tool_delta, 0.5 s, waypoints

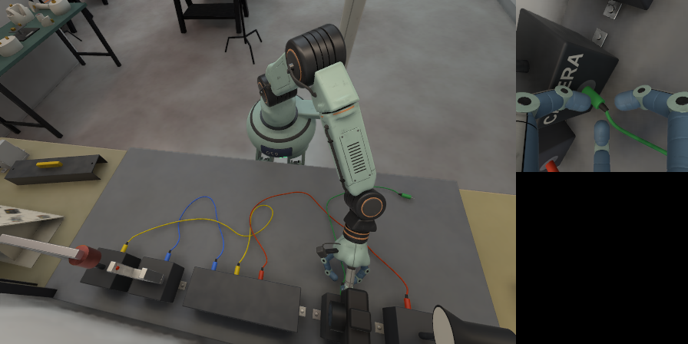R 165 712 77, -17 74 -65, 19 67 72, 30, tips 0 -22 132, 21 12 132, -21 12 132. Base. Camera 753, -8 84 54, 100 9 0

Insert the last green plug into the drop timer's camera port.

R495496447499494494501t500498501i500500500m500500500 B500500500
